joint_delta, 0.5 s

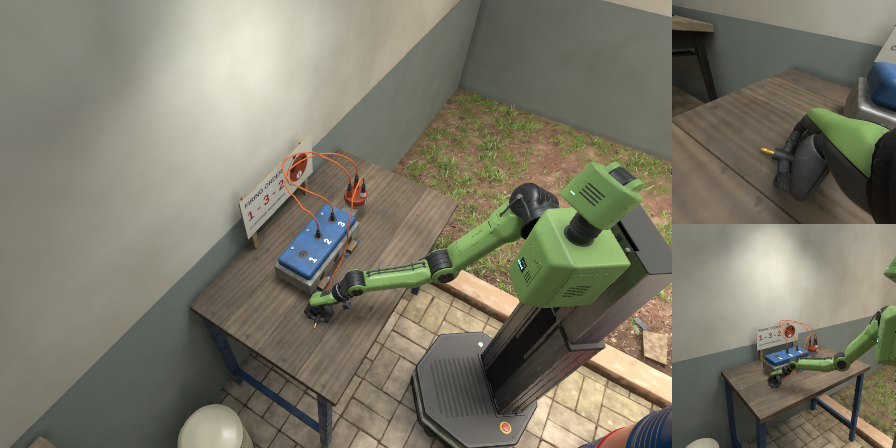R joints 33 -3 53 -43 32, 691 -95 -4, 16 37 -92, 92 -39 0, 2, tips 17 34 106, 19 57 108, 7 44 66, -10 41 58. Torso joints 745. Base. Camera 693 577 1389, -6 -62 -78, -100 8 1

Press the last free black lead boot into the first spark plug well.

R506494628375403498t502513493i503486492m500501495r500501497 B500500500
